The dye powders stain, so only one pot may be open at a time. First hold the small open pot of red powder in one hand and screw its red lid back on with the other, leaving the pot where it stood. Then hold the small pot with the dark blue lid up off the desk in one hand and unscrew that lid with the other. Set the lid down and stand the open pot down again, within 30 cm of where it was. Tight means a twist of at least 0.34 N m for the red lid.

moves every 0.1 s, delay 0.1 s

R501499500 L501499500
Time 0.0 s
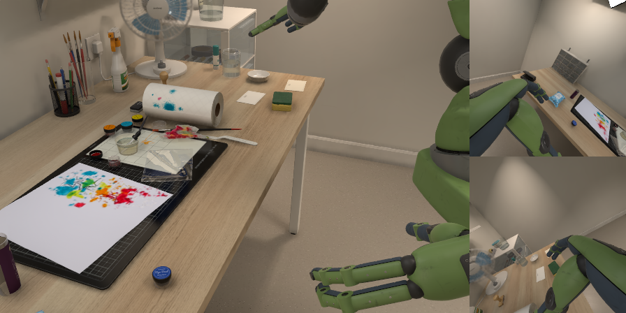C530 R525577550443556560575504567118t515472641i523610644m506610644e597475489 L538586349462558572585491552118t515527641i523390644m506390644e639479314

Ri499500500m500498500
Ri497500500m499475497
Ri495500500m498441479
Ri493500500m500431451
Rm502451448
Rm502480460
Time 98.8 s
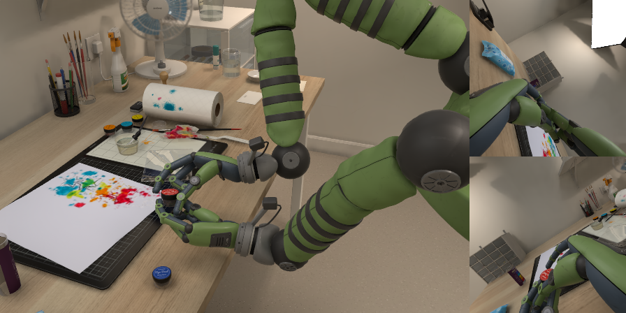C530 R469630438429538441433487573037t516504646i515577644m506534577e526532494 L470633441432488572572507569017t516482647i515435644m507463569e565570378

R500499504496484497500m500500503
hold
hold
R501499500t499501500 L501499499
Rm500499502
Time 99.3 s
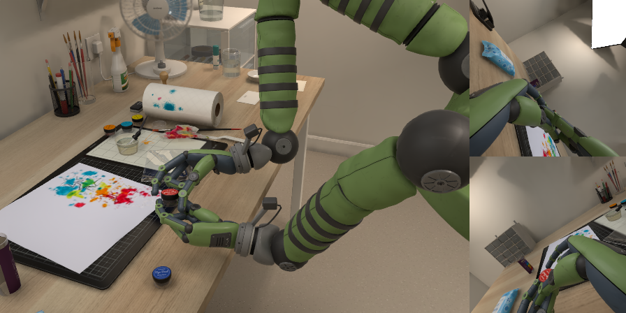C530 R469630439441537428421492560036t516505646i515577644m506534579e530528500 L470633441432488572572507569017t516482647i515435644m507463569e565570378

Lt500487501m500500497
R502499501501500502500t499501500i500498499
R503499502502500505500t499504501i500496499m500500499
R503499503502501506500t499502500i500498500m500500501
Rt499505500i500496500
Rt499504500i500496500
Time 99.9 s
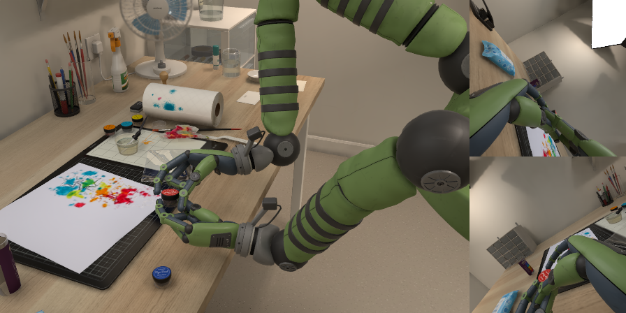C530 R470630439439535429422487561033t516506646i515574643m506534579e530530500 L470633441432488572572507569017t516481648i516436644m506463567e565570378

Rt499505500i500496500 Lt500486500i501519493
Rt499505500i500496500 Lt500485500i501520493
Rt499505500i500496500 Lt501484500
Rt499500500i500496500 Li503521492
Rt498506501i500495499 Lt501483499
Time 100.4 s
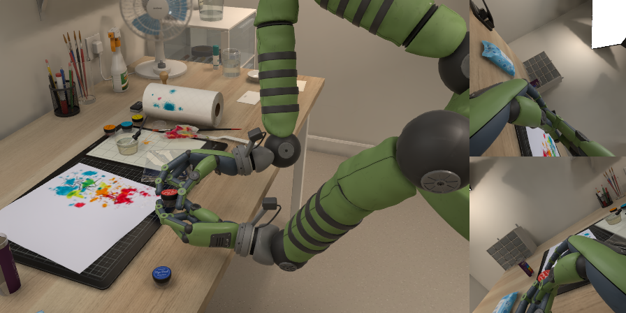C530 R470630440439535429422487561026t517511646i515569644m506535580e529531500 L470633441432488572572507569016t516481648i514436644m506463567e565570378

Rt499520502i501483495m501499497 Lt500482500i503522492
Rt500535500i503473489m501500496 Lt500481499i502523491
Rt500537498i503470487
Rt499534497i503468486m500500496 Lt500479499i502526489
R501499500i503467485m500500496 Lt501475499i503529488
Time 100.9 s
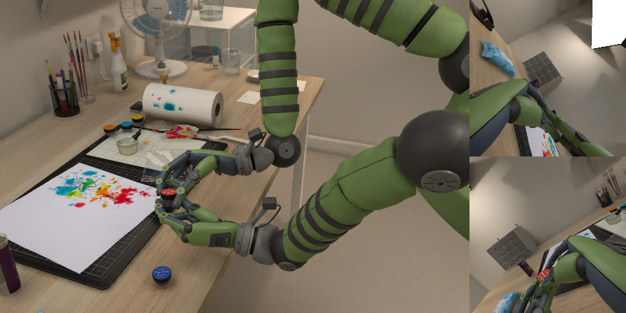C530 R470630440439535429422487561017t517519648i516567644m507536578e529531500 L470633441432488572572507569016t516481647i515436644m506463567e565570378

Ri503467486m500500496 Lt500468498i503533486
Rm500500496 Lt501465497i504536483
Lt501464496
Rt499530498m500500496 Li507536483
R502498500
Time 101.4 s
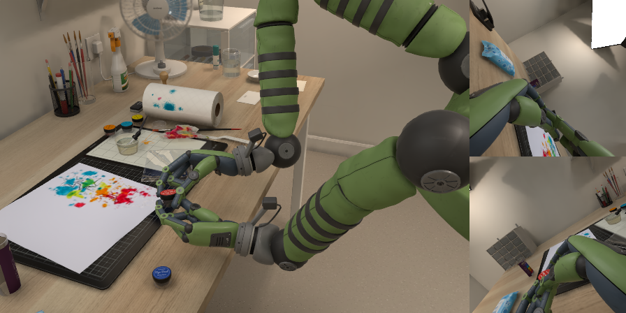C530 R470630439439535429422487561016t517521648i512567644m506536574e529531500 L470633441432488572572507569015t516479648i512436644m506463567e565570378

Rt498529498m500500496
hold
R502499499500502499500m501501496 Lt501464496i507538482
R502499499500508498500
R502498498500513498500
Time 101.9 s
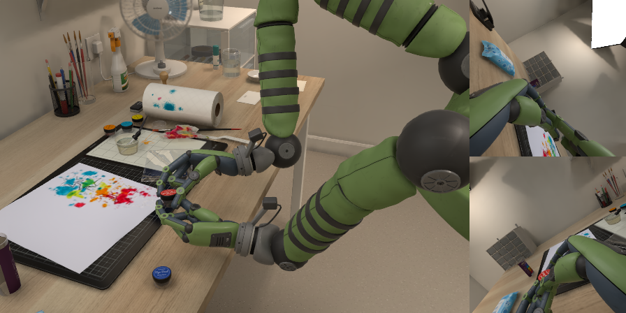C530 R470630439438535430423487562016t517521648i512567644m507537569e529531500 L470633441432488572572507569014t516479647i512436645m506462567e565570378

R503498497500517497500t497529497m500499497
R503499498500515498500
hold
R502499500
hold
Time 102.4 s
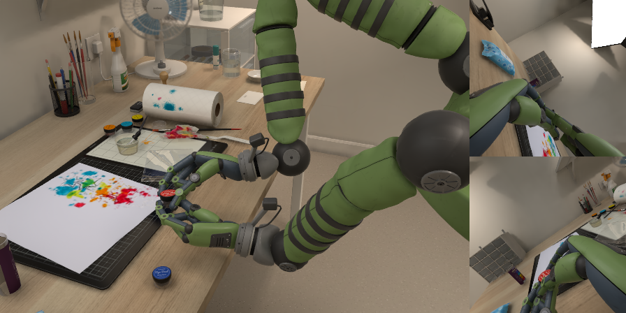C530 R470630439428537442434490575016t514521648i512568644m506537569e527532496 L470633441432488573572507569014t516478647i512435645m506462567e565570378

hold
hold
R502499500500501500500
hold
hold
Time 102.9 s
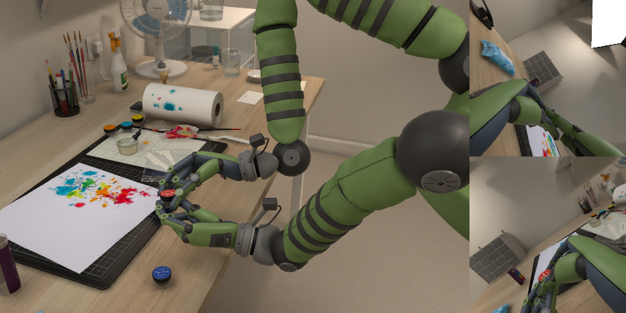C530 R470630439427537442435490575016t514521648i512568644m506537569e527532496 L470633441432488573572507569014t516478647i512435645m506462567e565570378

hold
hold
hold
hold
hold
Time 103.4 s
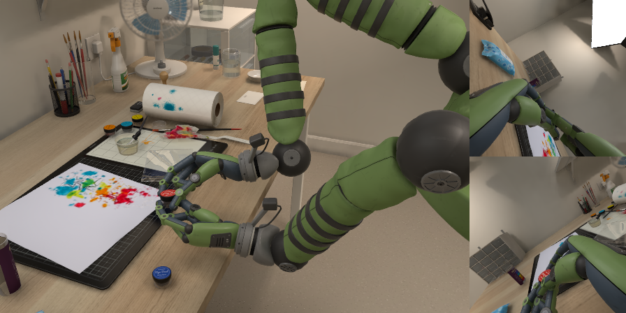C530 R470630439427537442435490575016t514521648i512568644m506537569e527532496 L470633441432488573572507569014t516478647i512435645m506462567e565570378

Rt498529498
hold
hold
hold
hold
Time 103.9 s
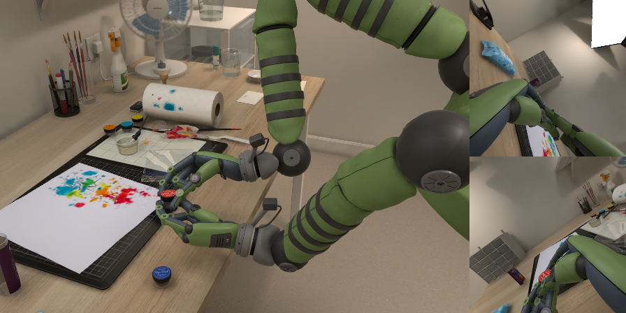C530 R470630439427537442435490575016t513521648i512568644m506537568e527532496 L470633441432488573572507569014t516478647i512435645m506462567e565570378

hold
hold
R502499500501507499500
R502498498501513498500
R502498497501518497500
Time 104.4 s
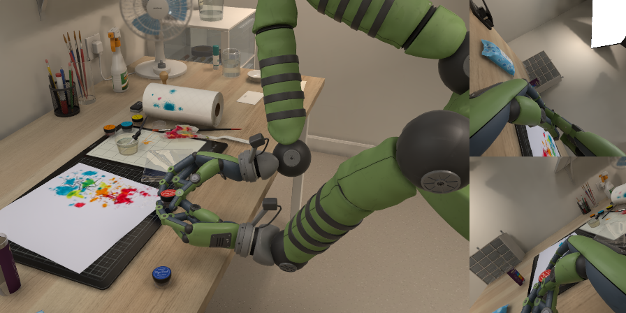C530 R470630439427537443436490576016t513521648i512567644m506537568e527532495 L470633441432488573572507569014t516478647i512435645m506462567e565570378

R502498496501519497500
R502499497502519497500
R502498496502518497500
R503499498502514498500
L500498498499498501500
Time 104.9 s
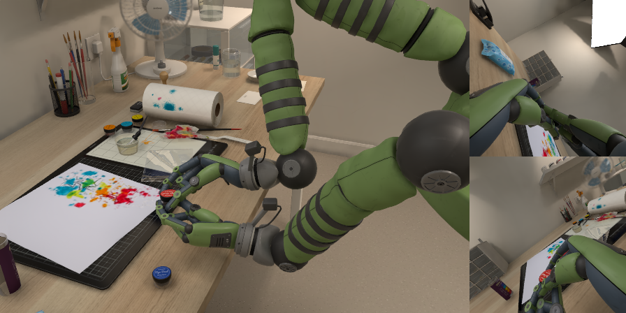C530 R469630438417542464457491590016t512522648i512568644m506537568e523535489 L470633441433488573573507568013t517477647i512434645m506462567e565570378

Lt500466496i507540481
R502499501
R502499500500502500500 L500497498500498500500
L500497498
hold
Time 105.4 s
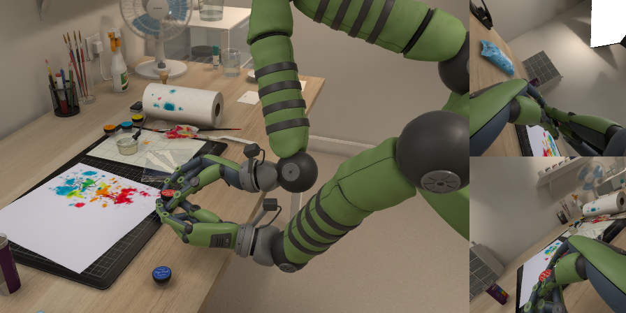C530 R469630438415543468461491592016t512522648i512568644m506537568e522535487 L470634441433488573573508568013t516476647i516434646m506462567e565570378

R501499500500503499500 L500497498501498501500
R501499500501506498500 L500497498502498501500t502466496i503541480
R501498499502509497500 L500498498504499502500
R501498498503511496500 L500498498505499502500
R501498498503512495500t501528497 L500499498505499502500t503466496
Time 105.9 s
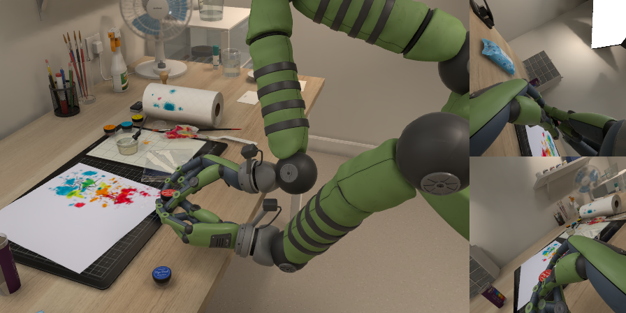C530 R469629438415545473466490593016t512521648i512567644m506537568e522536485 L470633441433486573573506568013t516476648i515435646m506462567e565571378

R500498498503512495500 L500498498505498502500
R501498499503510496500 L500498498504498501500
L500498497503498501500
hold
hold
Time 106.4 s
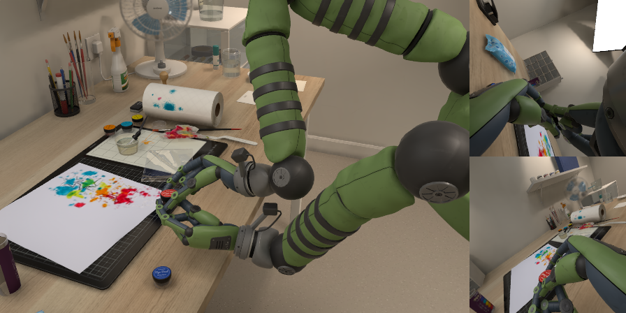C530 R469629438415550485476488597017t512520648i512567644m506537568e520536481 L470633441433481572573503569012t519476648i514435646m507463566e565574378

hold
Lt500483499i502522492
Rt502530498i506467486 Lt500499500i500500501
Lt500501500i500499500
Lt500501500i501499499
Lt500500501i501499499
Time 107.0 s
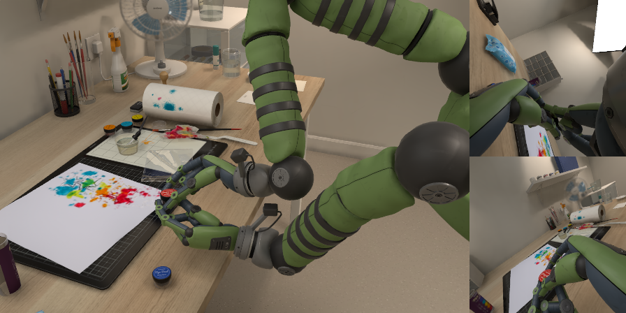C530 R469630438415550486477488597016t513521648i513567644m506537568e520536481 L470633441433480571572504569016t519479648i514433647m507463566e565574378

Lt500500501i500498499m500499500
Lt499507500i501493499m500500504
Lt497514498i500492499m500503508
Lt497515497i501495499m500502506
Lt496510497i500499499m500502508
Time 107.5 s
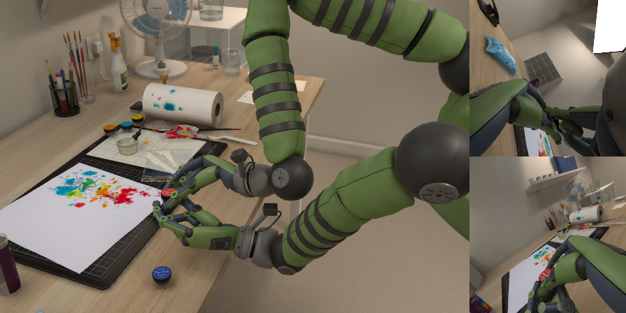C530 R469630439415551487478488597016t514521648i513568644m506537568e520536481 L470633441432480571572504570024t518485648i515428645m507463568e565574378

R501498500499496501500 L502499500501500500500t498500499i500501499m500499505
R501498501499488501500 L502499499503500499500t499496500i500501499m500500503
R501499503499481502500e510490521 L503499498504500499500m500500503
R501499504499476503500 L503499498505500499500
R502500504499475503500 L503499498504500499500
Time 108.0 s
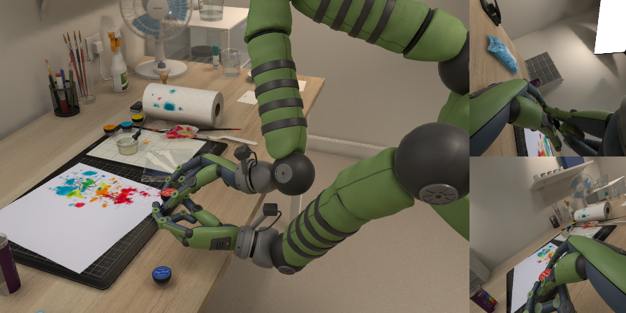C530 R469629438416549478468489594016t514521648i513568644m506537568e522534484 L470633440432479570572501570032t515493646i515426644m506464577e565574378

R501499504499475503500
R501499504499475503500t502528497i505467486 Lm500501502
R501499504499475503500
R500499504499475503500
R500499504499475503500
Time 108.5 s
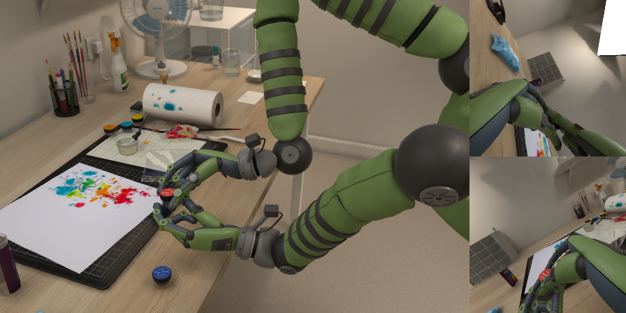C530 R469630438427545448438488577016t514521648i515568645m506537568e528529494 L470633440432477569572498570032t515492646i515426643m506465578e565574377

R500499503499479503500
R501499502499486502500
hold
hold
hold
